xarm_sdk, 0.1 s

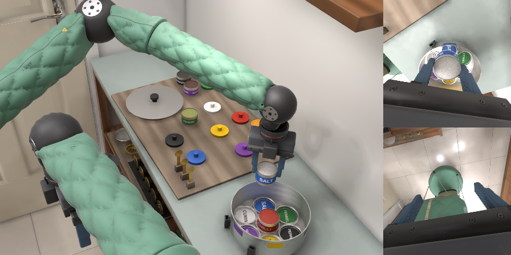R 348 -101 261, 0 0 -100, 0 -100 0, 110. L 843 -60 141, 0 0 -100, 76 -65 0, 52. Base. Camera 283 -725 975, 35 69 -63, 89 -45 1
right.set_servo_cartesian([348.2, -101.4, 260.6, 180.0, 0.1, 0.0])
right.set_gripper_position(850)
left.set_servo_cartesian([843.2, -60.5, 141.4, -179.7, 0.0, 49.7])
left.set_gripper_position(406)
base.move(0.0, 0.0, 0.0)

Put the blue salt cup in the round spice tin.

right.set_servo_cartesian([348.2, -101.2, 260.8, 179.9, 0.1, 0.0])
left.set_servo_cartesian([845.8, -71.3, 127.3, -179.9, -0.1, 52.8])
left.set_gripper_position(328)
